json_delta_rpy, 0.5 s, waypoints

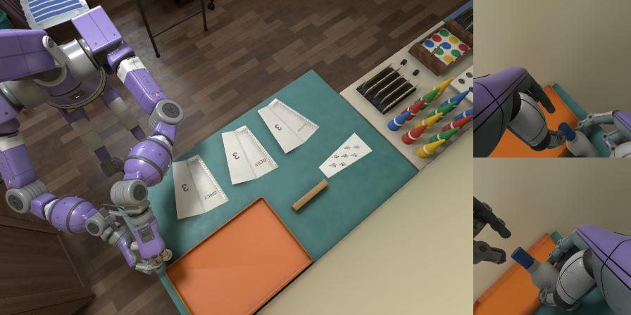R 717 -45 62, 55 80 -25, 82 -57 -3, 30, tips 15 23 124, 24 68 125, 6 69 125, -10 43 56. L 719 -37 151, 20 -9 -98, -96 19 -22, 18, tips 15 -24 124, 15 -70 125, 6 -43 73, -10 -40 65. Base. Camera 882 134 1021, -29 22 -93, 59 81 1

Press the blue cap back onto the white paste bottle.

{"right": {"position": {"x": -0.1, "y": 0.1, "z": 0.1}, "grip": 0.16, "thumb": {"thumb_x": 4.1, "thumb_y": 34.1, "thumb_z": -13.0}, "index": {"index_x": -2.4, "index_y": -18.0, "index_z": -5.9}, "middle": {"middle_x": -0.3, "middle_y": -14.6, "middle_z": -5.9}, "ring": {"ring_x": 0.0, "ring_y": 0.0, "ring_z": -0.1}}, "left": {"position": {"x": -0.5, "y": 0.4, "z": 7.4}, "rotation": {"roll": -2.9, "pitch": -4.0, "yaw": 0.1}, "thumb": {"thumb_x": 2.3, "thumb_y": -0.9, "thumb_z": 0.4}, "index": {"index_x": -0.5, "index_y": -1.7, "index_z": 0.5}, "middle": {"middle_x": 0.0, "middle_y": 0.2, "middle_z": 1.6}, "ring": {"ring_x": 0.0, "ring_y": 0.0, "ring_z": 0.4}}, "base": {"forward": 0.0, "left": 0.2, "turn_left": 0.0}}
